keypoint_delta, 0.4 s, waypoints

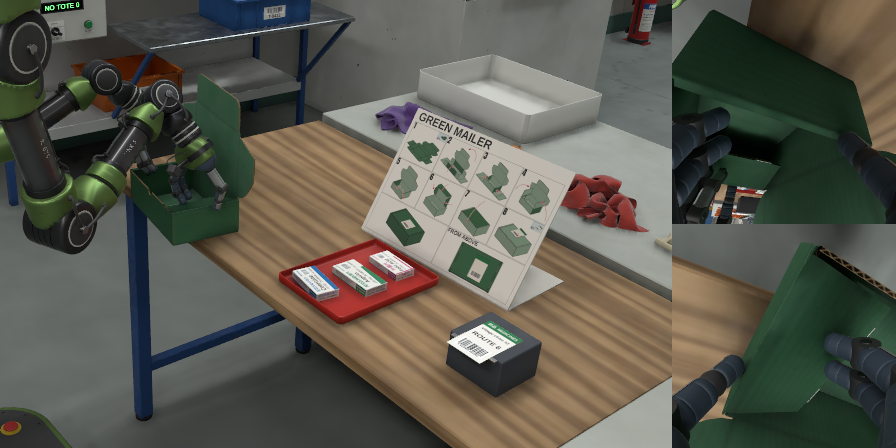R -231 883 1765, 8 99 13, -91 2 42, 60, tips 0 -39 145, 12 38 146, -12 38 147. L -337 876 1942, 44 85 -30, 57 0 82, 80, tips 0 50 146, 12 -48 147, -12 -48 147. Base. Camera 1748, 3 46 89, 100 -7 0

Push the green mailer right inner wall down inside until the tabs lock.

R488543485511495469538499523t500500500i500501501m500499500 L502506500493504491497498499t500496500i500500500m500500500 B500500500
